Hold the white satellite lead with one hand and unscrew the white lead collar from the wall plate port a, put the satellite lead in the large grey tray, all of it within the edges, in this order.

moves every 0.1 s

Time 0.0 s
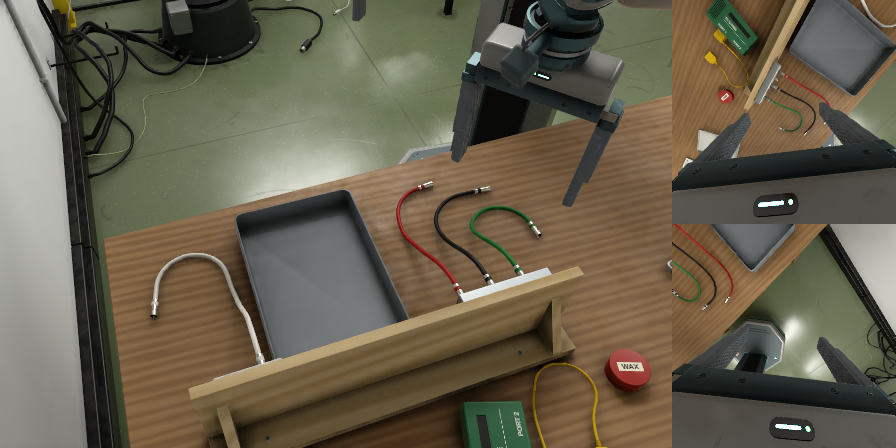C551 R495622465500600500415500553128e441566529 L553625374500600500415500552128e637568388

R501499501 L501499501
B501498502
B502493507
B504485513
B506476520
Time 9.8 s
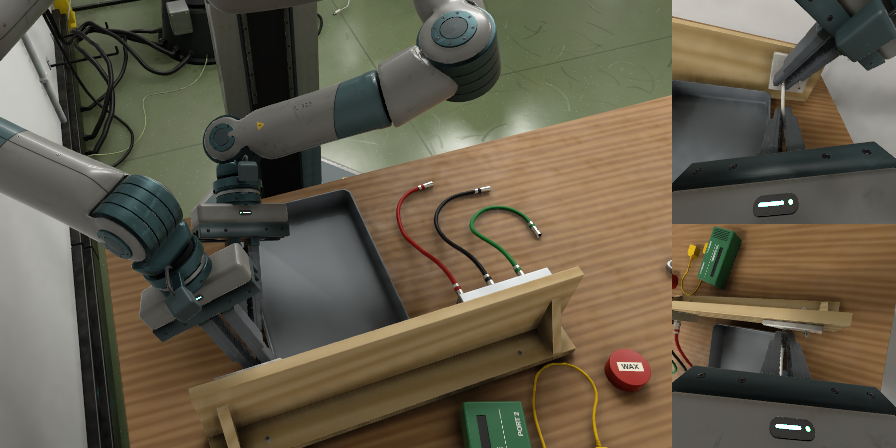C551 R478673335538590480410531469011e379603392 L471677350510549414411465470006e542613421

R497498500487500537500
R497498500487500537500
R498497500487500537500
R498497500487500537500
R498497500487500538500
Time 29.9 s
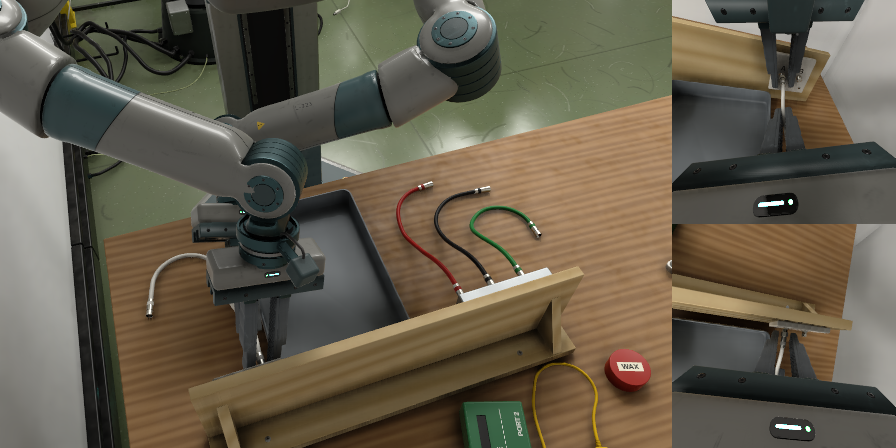C551 R476672335490593464408478469021e406585386 L471677350510549414411465470006e542613421

R503496500520499439500
R503495500520500439500
R503496500519500441500
R502495499518501443500
R502496500516501449500
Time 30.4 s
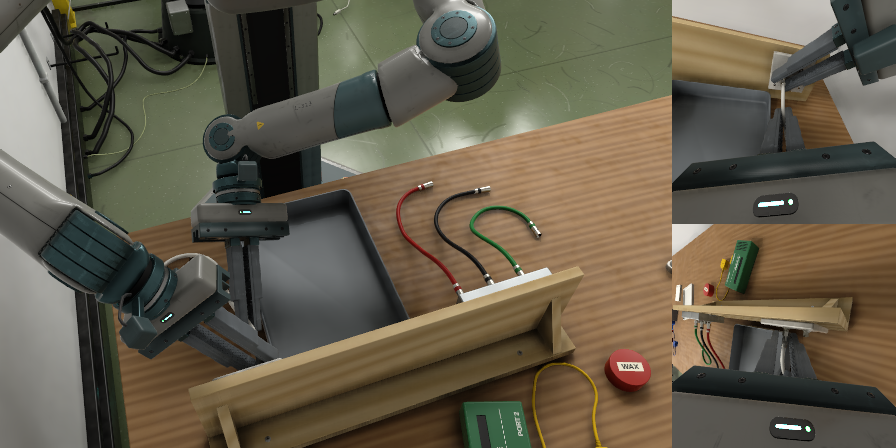C551 R478672336567574492427564475021e371607396 L471677350510549414411465470006e542613421

R502497500513502456487
R502498501509502469500
hold
R502498502502501492500
hold
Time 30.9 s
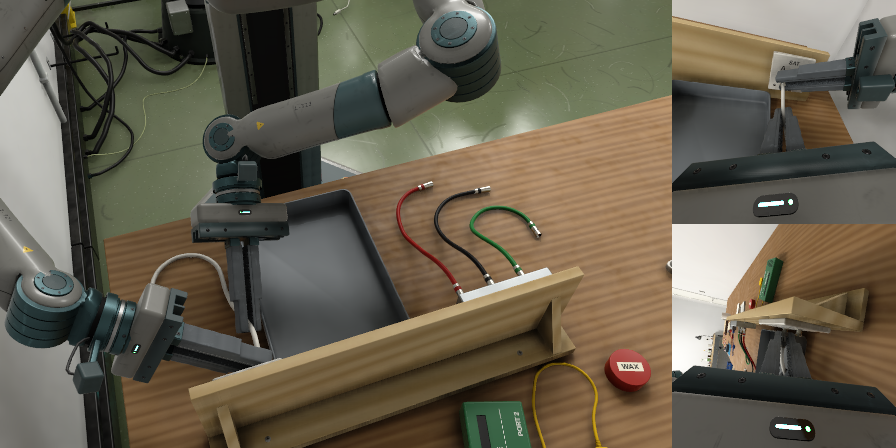C551 R478671335588547497453587483011e366627403 L471677350510549414411465470006e542613421

R501499502500500499492
hold
hold
hold
R500499501497500509500
R499499500494500518500
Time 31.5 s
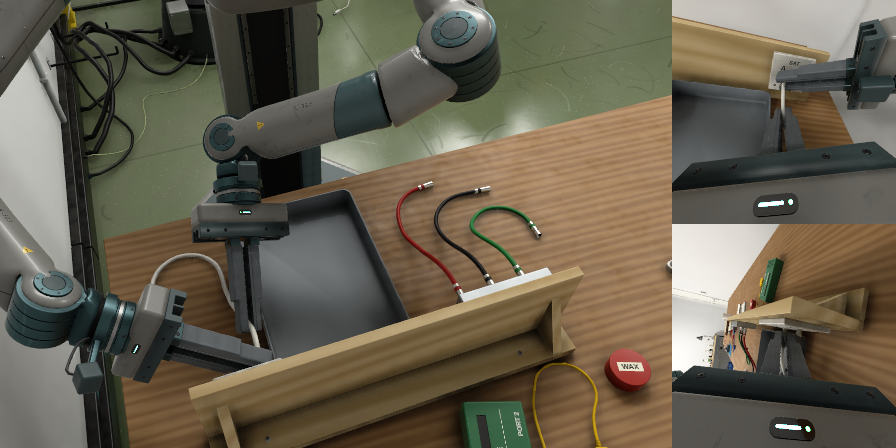C551 R478671335588548497452586483010e366627403 L471677350510549414411465470006e542613421

R498500499489500531500
R497500498486500540500e522431473
R497499498484499546500
R497499498483499548500
R497499499482499548500
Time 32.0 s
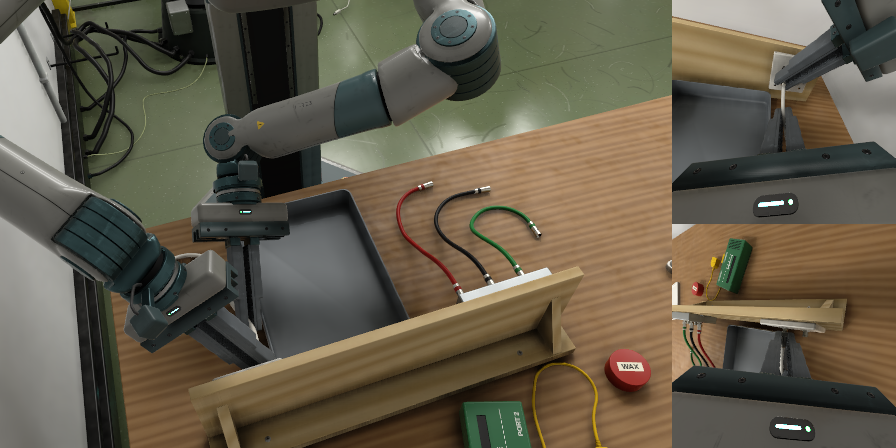C551 R478672335550585485415545471011e375601393 L471677350510549414411465470006e542613421

R497498499482500548500
R497498499482500549500
R498497500482500549500
R498497500482500550500
R498496500482500550500
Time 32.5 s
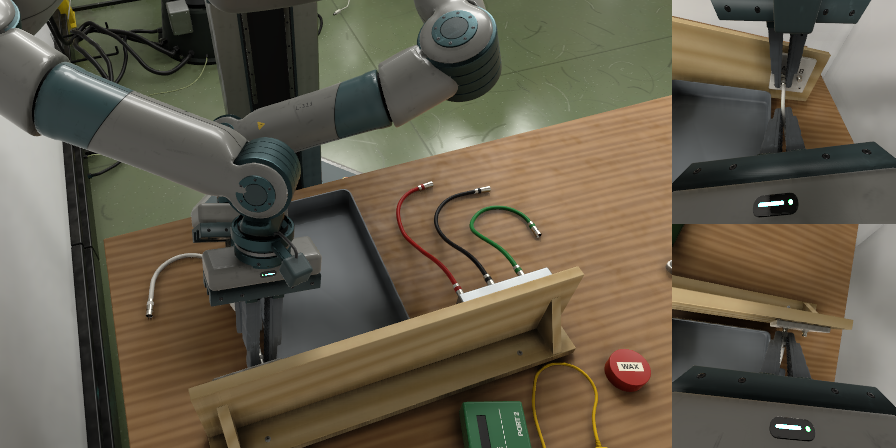C551 R476672335487592463408474469010e409584386 L471677350510549414411465470006e542613421

R498496500482500550500
R498496500483500549500
R498496500485500543500
R498497500488499535510
R498498501492499522500
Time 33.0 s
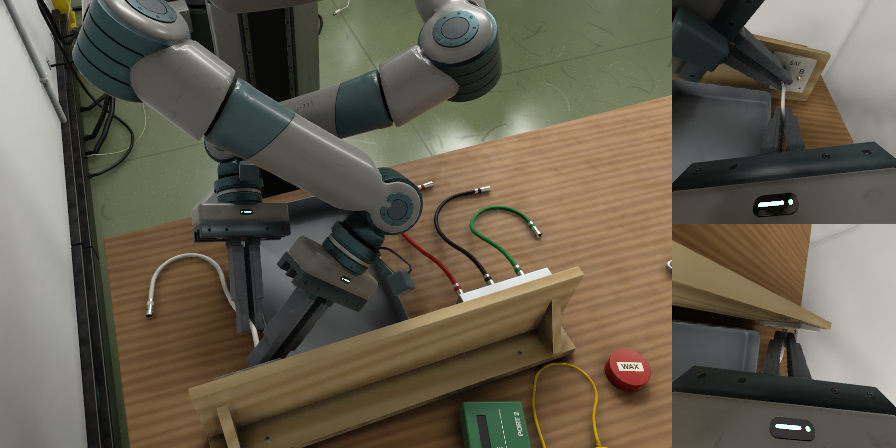C551 R475671334437556446444419482020e447589391 L471677350510549414411465470006e542613421

hold
hold
R501499502500500500500
R502499502504500491500
R503499502508500479500
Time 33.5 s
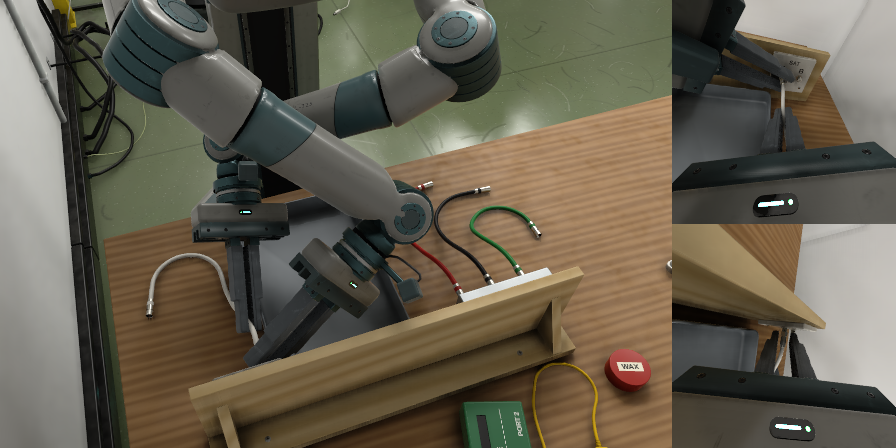C551 R475671334433548444451414484020e452591392 L471677350510549414411465470006e542613421

R502498502512500465500
R502499502516500453500
R503499501519500445500
R503499501521499441500
R504497500521499440500
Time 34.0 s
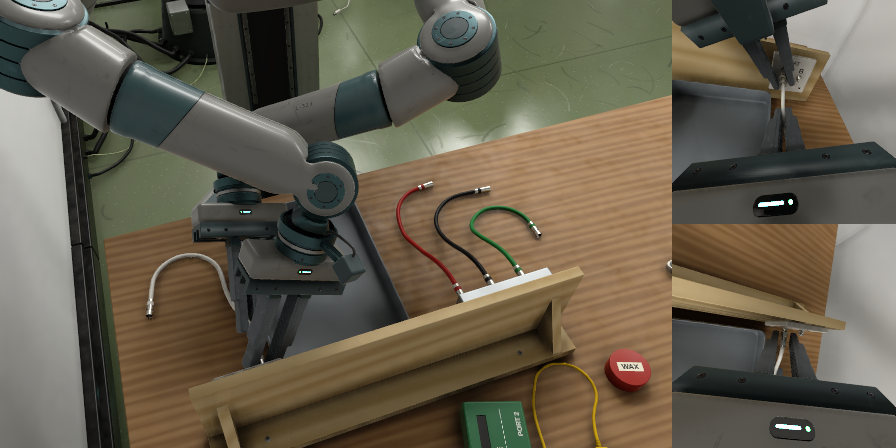C551 R476672335475588459413461470020e417583386 L471677350510549414411465470006e542613421

R504496500521499439500
R503496500520500439500
R502495499520500439500
R502495499519501441500
R502495499518501444500
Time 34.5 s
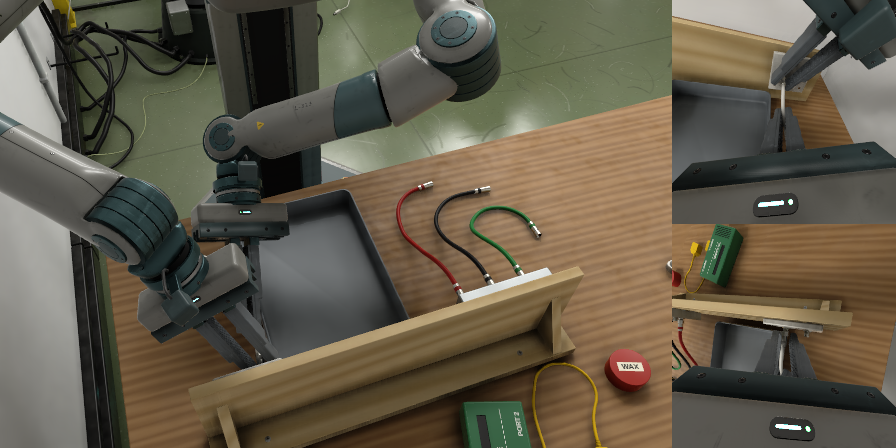C551 R478672335543589484412537469020e375601393 L471677350510549414411466470006e542613421

R502496500516501450500
R503497501513501457487
R502498501509502468500
hold
hold
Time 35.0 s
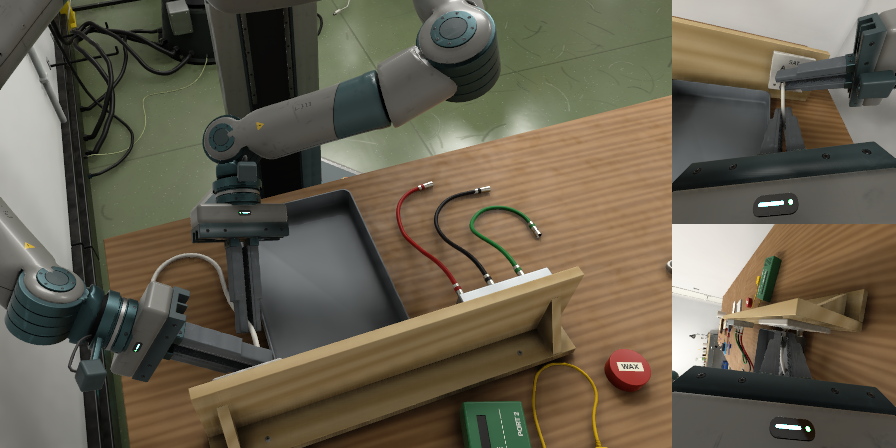C551 R478671335587549497451586483012e366626403 L470677350510549414411466470006e542613421

hold
R501499502500500500496
hold
hold
R500499501497500508500
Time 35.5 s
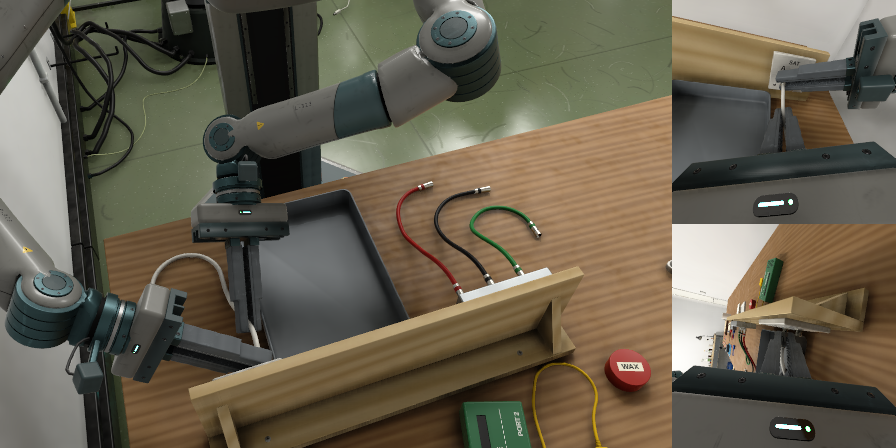C551 R478671335588548497453586483011e366627403 L471677350510549414411465470006e542613421

R499499500494500518500
R498500499489500531500
R497500499486500540500
R497499498484499545500
R497499498483499547500
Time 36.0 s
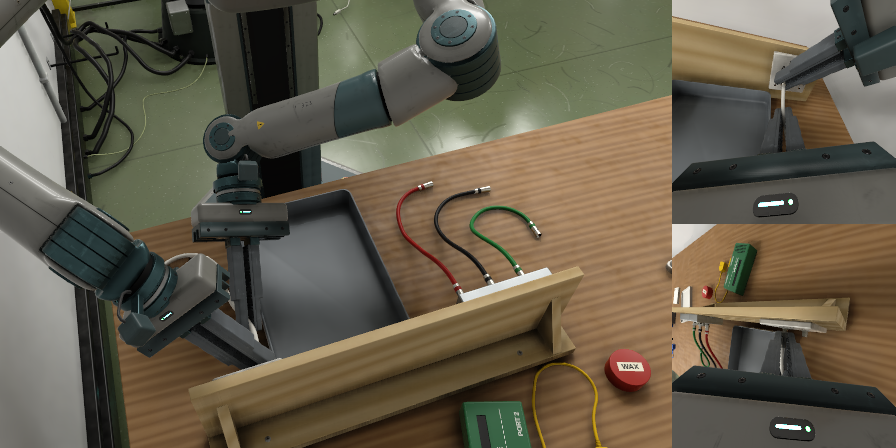C551 R478672335561578488422557474011e371606396 L471677350510549414411465470006e542613421

R497499499482499548500
R497498499482500549500
R497498499482500549500
R498497500482500550500
R498497500482500550500
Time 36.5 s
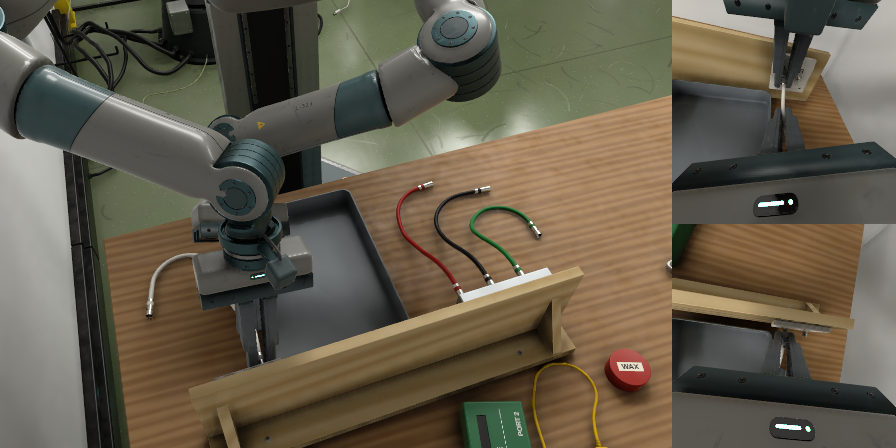C551 R477672335493593465407481469011e400586387 L471677350510549414411465470006e542613421

R498496500482500550500
R498496501482500550500
R498496501483500549500
R498496501485500543500
R498497501488500535510
